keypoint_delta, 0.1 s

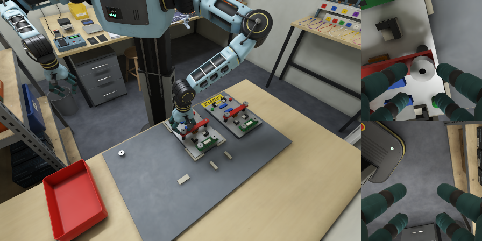R -525 524 656, -3 100 9, -93 0 -37, 31, tips 19 -23 131, 19 24 131, -19 24 131, -19 -23 131. L 2 626 518, -2 100 8, -94 0 -33, 29, tips 19 23 131, 19 -22 131, -19 -22 131, -19 22 131. Base. Camera 716, -1 75 66, 100 1 0

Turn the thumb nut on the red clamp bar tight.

R500500500504500502496500498t500499500i500500500m500500500r500501500 L496499497505501467475501521t500501500i500500500m500500500r500499500 B500500500
